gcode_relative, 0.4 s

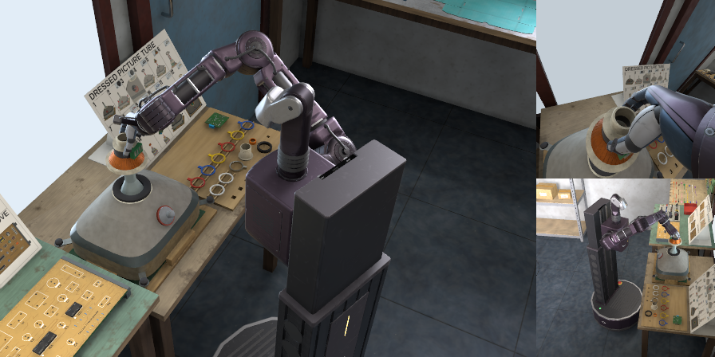R 462 162 1044, 21 36 -91, 86 -51 0, 49, tips 12 5 105, 20 66 106, 5 67 105, -9 36 47, -18 35 43. Base. Camera -601 732 2067, 50 -51 -70, -69 -73 3

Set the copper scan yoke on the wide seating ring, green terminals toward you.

G91 G1 X-0.2 Y0.0 Z-43.0 A0.0 B0.0 C0.0 S34.4
